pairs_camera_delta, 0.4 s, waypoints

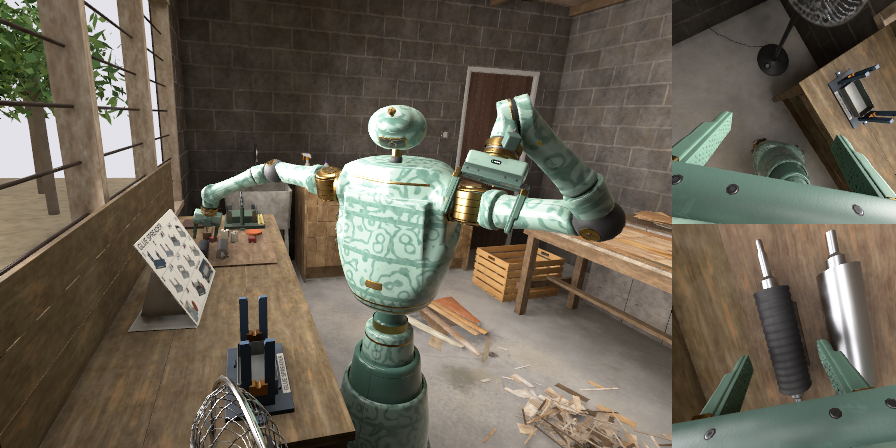R -574 57 1639, -28 87 41, 94 17 28, 72. L 275 -14 731, -37 93 -1, -83 -33 44, 110. Base. Camera 616, 4 -96 -27

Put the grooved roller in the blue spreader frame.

R: position x=-19 y=+51 z=+18 rotation rx=+0.7 ry=-0.9 rz=-0.4 | L: position x=+0 y=+0 z=+0 | base forward=+0 left=+0 turn_left=+0.0
